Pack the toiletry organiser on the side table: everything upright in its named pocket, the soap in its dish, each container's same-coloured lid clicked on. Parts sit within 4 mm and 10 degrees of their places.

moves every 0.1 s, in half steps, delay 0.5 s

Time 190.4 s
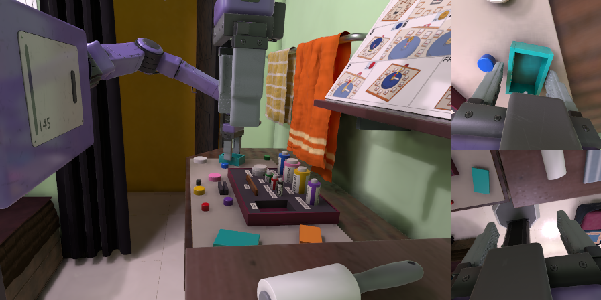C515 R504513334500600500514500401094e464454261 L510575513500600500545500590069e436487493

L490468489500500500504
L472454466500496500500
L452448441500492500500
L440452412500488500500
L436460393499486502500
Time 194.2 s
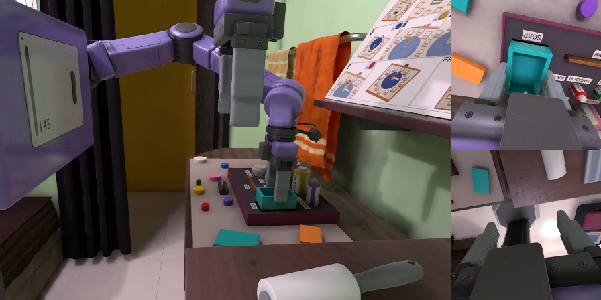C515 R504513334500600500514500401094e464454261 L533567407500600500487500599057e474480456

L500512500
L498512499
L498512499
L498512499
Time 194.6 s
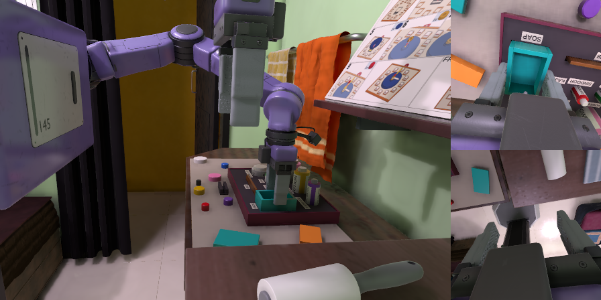C515 R504513334500600500514500401094e464454261 L533569407500600500487500599057e474481456

L500512500
L500512500
L500508500
hold
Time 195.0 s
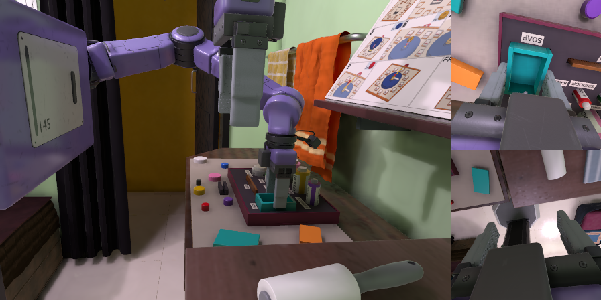C515 R504513334500600500514500401094e464454261 L533571407500600500487500599057e475482456

L500502500
hold
hold
L500502500500500500510
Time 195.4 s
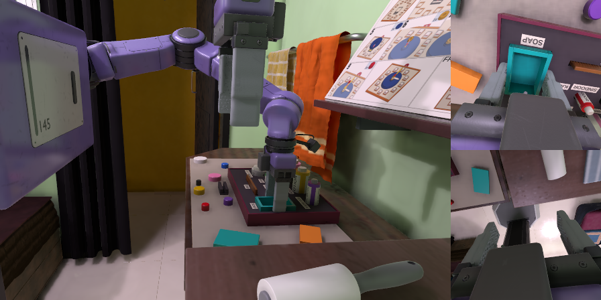C515 R504513334500600500514500401094e464454261 L533574407500600500487500599057e475483456

L500502500500500500506
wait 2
L501492498
L501476498
L504460491499504497500
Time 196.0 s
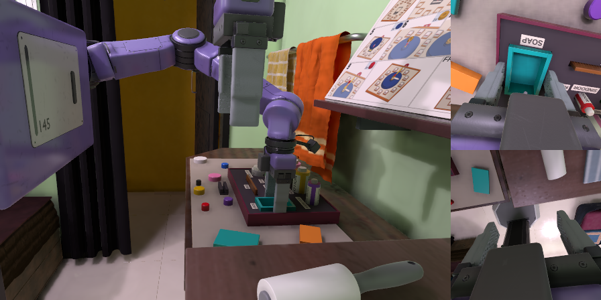C515 R504513334500600500514500401094e464454261 L533574407500600500487500599066e475483456

L512450479500510496500
L522456455500518491513
L537466431501526487500
L546482411500534485503
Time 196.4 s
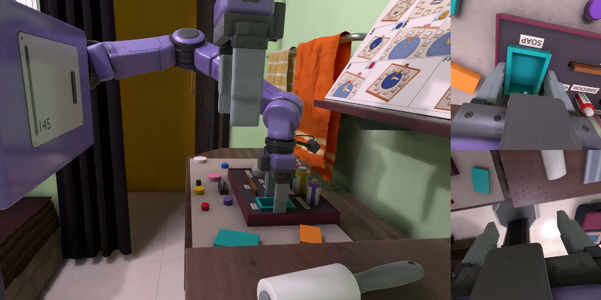C515 R504513334500600500514500401094e464454261 L533573407500600500487500599063e475483456

L551496400499538482500
L549512404497536481500
L544526415497532483500
L533538436497524488500
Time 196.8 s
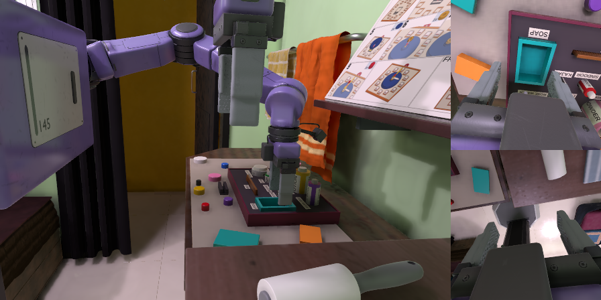C515 R504512334500600500514500401094e464454261 L536566402503600500494500600076e475480454

L520544461497516492500
L511538481
hold
L501510498
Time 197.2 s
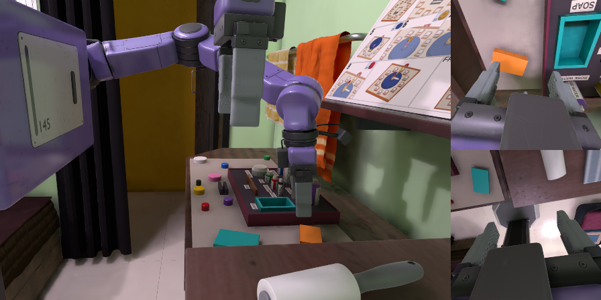C515 R504513334500600500514500401094e464454261 L544565386512599498515500599079e479482443

hold
hold
hold
L499508502
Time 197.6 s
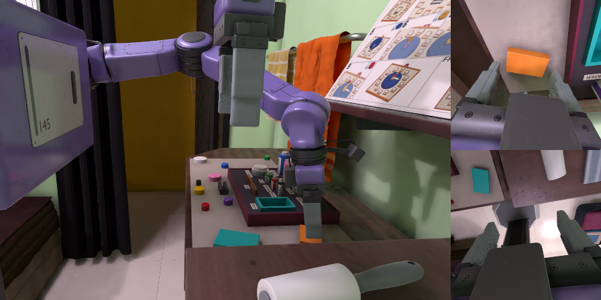C515 R504513334500600500514500401094e464454261 L548571379516599496524500597079e482488436

L498516504503500499500
L498518504
L499514502
L500510500
L500510500
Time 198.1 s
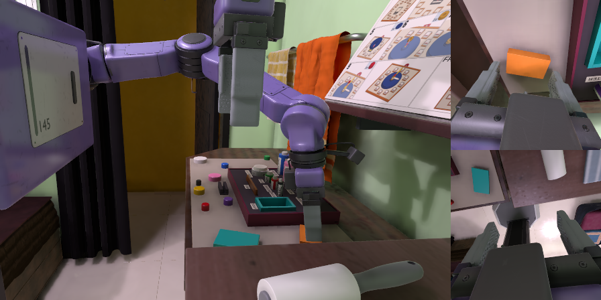C515 R504513334500600500514500401094e464454261 L548573379517598495524501597079e482489436

L500508500
hold
hold
L500500500500500500483
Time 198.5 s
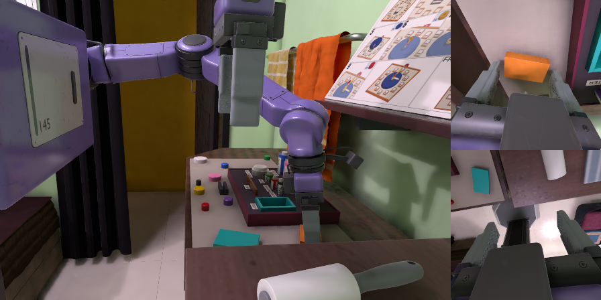C515 R504513334500600500514500401094e464454261 L548575379517598496524499597079e482490436

hold
hold
hold
L500498500
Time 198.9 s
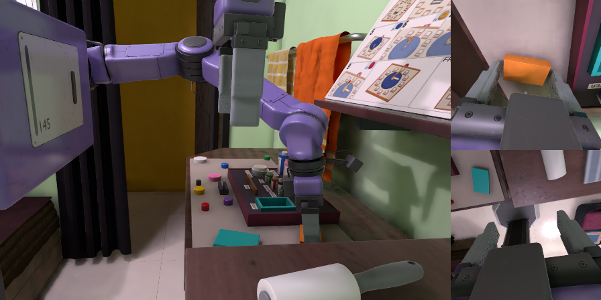C515 R504513334500600500514500401094e464454261 L548577379517598496524499597079e483491435

L497482501500502500494
L493466501498504499500
L483448503498512499500
L470442509499522502500
L461446513500534500500
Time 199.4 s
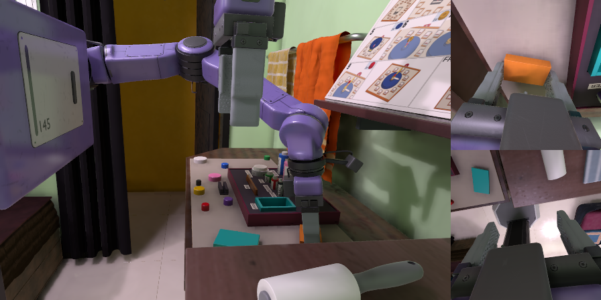C515 R504513334500600500514500401094e464454261 L548577379517598497524499597067e483491435

L456456520500540500500
L459468523500544500500
L464476528501546503500
L467482529501546503500
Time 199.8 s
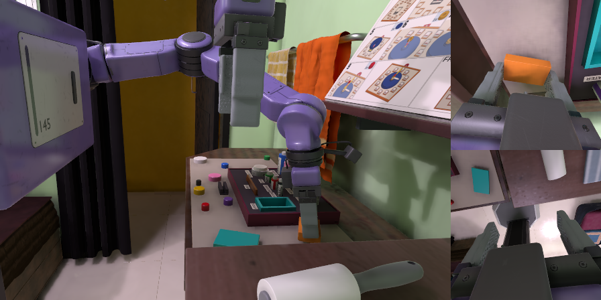C515 R504513334500600500514500401094e464454261 L546571380517598495528500596066e482488438

L471486531499546502500
L475488533500546500500
L478488534500546500500
L482490536500546500500
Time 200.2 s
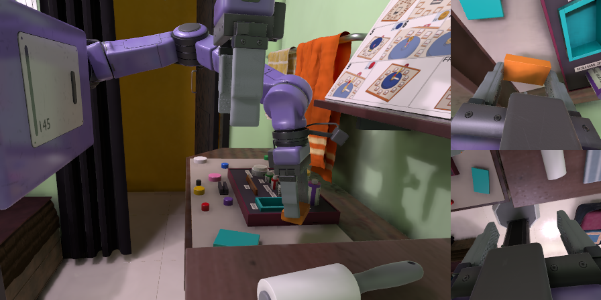C515 R504513334500600500514500401094e464454261 L539564383516598491550500587066e478481446

L486492537500544500500
L489496539500544500500
L492498542500544500500
L496500544502546501500
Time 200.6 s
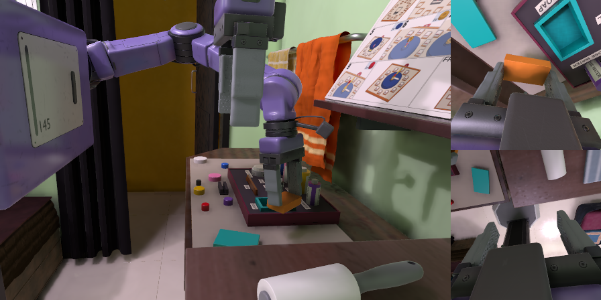C515 R504513334500600500514500401094e464454261 L535561388513598488569500572066e475480454

L499504546502546501500
L507510544500544500500
L510518542499538502500
L510528533500528500500
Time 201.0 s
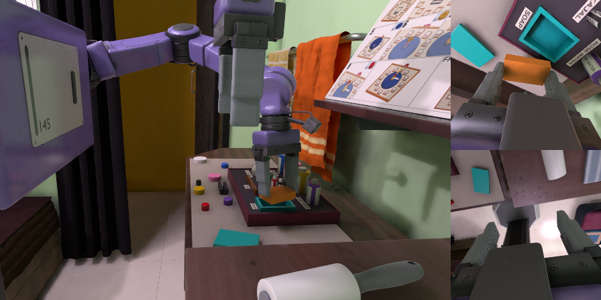C515 R504513334500600500514500401094e464454261 L532560395509598485587499548066e472479460

L509532524500518500500
L503524512
L502512505
hold
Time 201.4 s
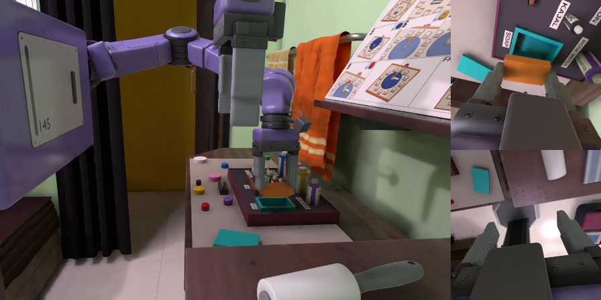C515 R504513334500600500514500401094e464454261 L532561402505598483597500524066e470481464

hold
hold
L501502498
L502504496500502500500
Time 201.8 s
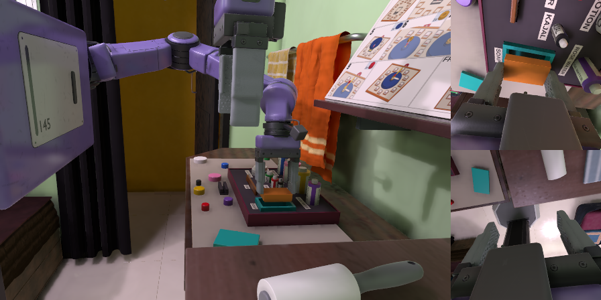C515 R504513334500600500514500401094e464454261 L533565406502598482599500513066e470484465

L502508496
L500510496
L499512497
L500512500
L499510502
L499510502
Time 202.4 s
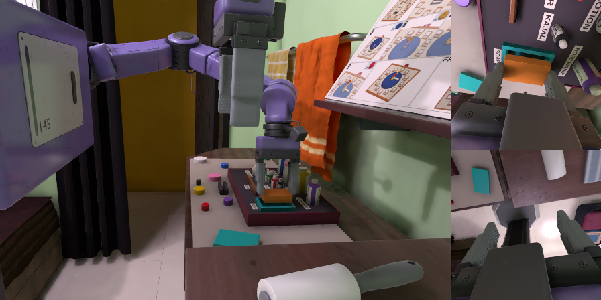C515 R504513334500600500514500401094e464454261 L533566406502598482599500513066e470484465

L500510500
L500512500
L500510500
hold
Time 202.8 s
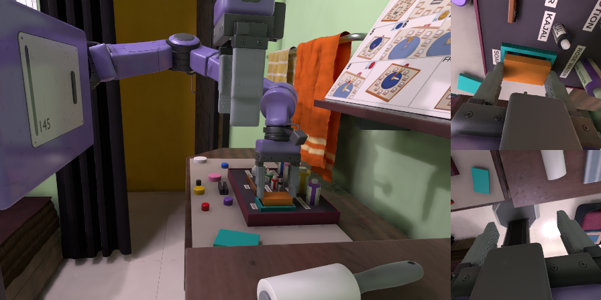C515 R504513334500600500514500401094e464454261 L533568406502598482599500512066e471485465

hold
hold
L500500500500500500510
L500500500500500500508
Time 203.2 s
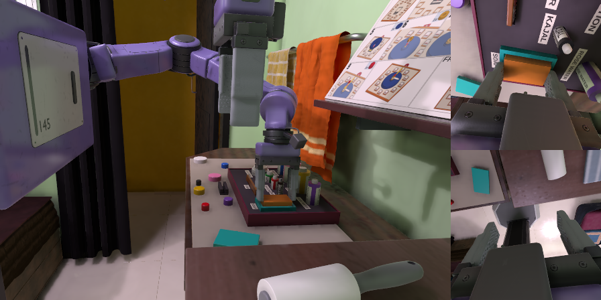C515 R504513334500600500514500401094e464454261 L533570406502598482599500512066e471486465

L500498500
L498484499
L496470500
L484460502502500501500e489468506
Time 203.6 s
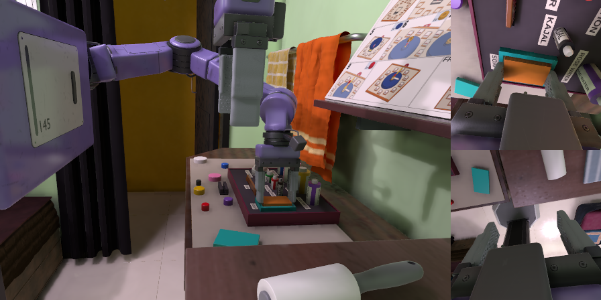C515 R504513334500600500514500401094e464454261 L534571406502598482599500512066e471487465

L465458504504502500479
L436468511508504501500
L408480514513506501477
L392496518514508502500
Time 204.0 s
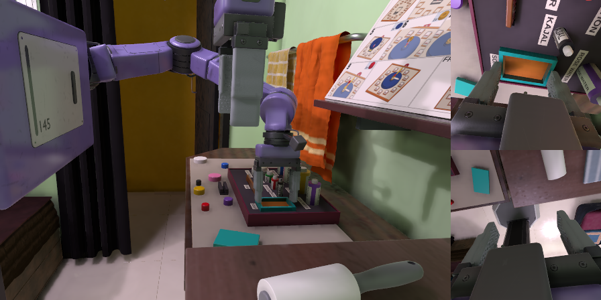C515 R504513334500600500514500401094e464454261 L533570406502598482599500512074e471486465

L383506518514508502500
L380516519514508502500
L383524518514508502500
L394534517514506502500
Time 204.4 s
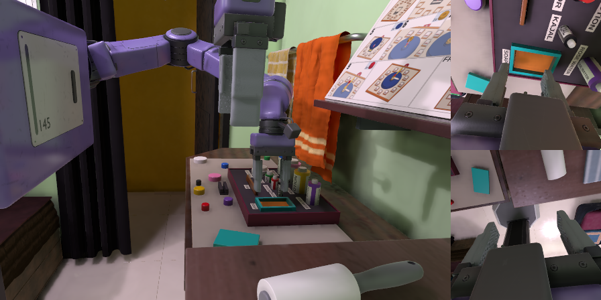C515 R504513334500600500514500401094e464454261 L528564406502599484599499511053e468480467

L411542513512506503500
L439546508
L465542504504502502500
L486530502
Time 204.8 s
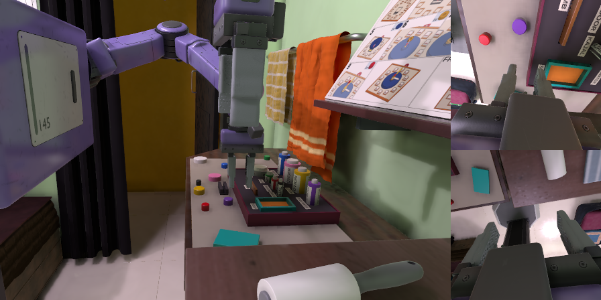C515 R504513334500600500514500401094e464454261 L512563409502600492600499508030e460475473

hold
hold
hold
L499508502
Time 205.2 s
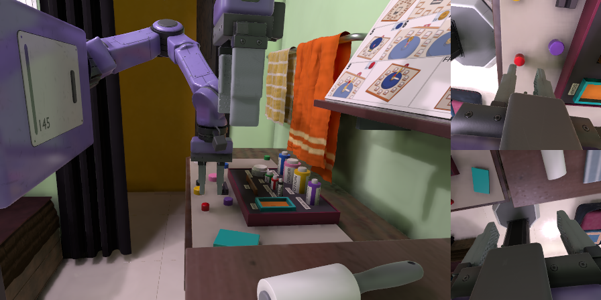C515 R504512334500600500514500401094e464454260 L494570412501600500600500504030e457475476

L497518501
L497526501500502500500
L499530502
L500526500
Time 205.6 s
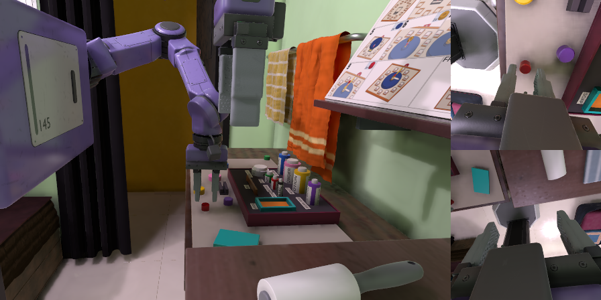C515 R504513334500600500514500401094e464454261 L492574412500600500600500503030e458476476

L500520500
hold
hold
hold
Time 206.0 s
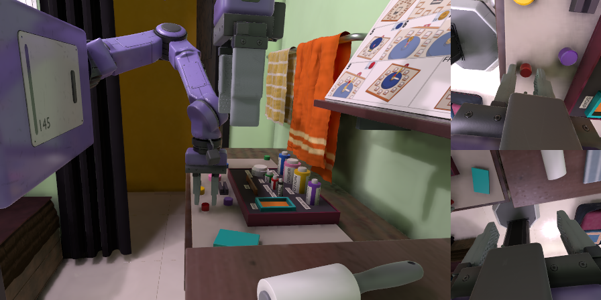C515 R504513334500600500514500401094e464454261 L492577412500600500600500503030e459477476

L500500500500500500470
hold
hold
hold
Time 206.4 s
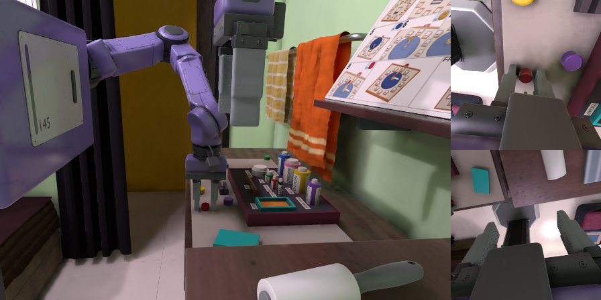C515 R504513334500600500514500401094e464454261 L492580412500600500600500502030e461479475

L500498500
L504484502
L509464504
L532446516
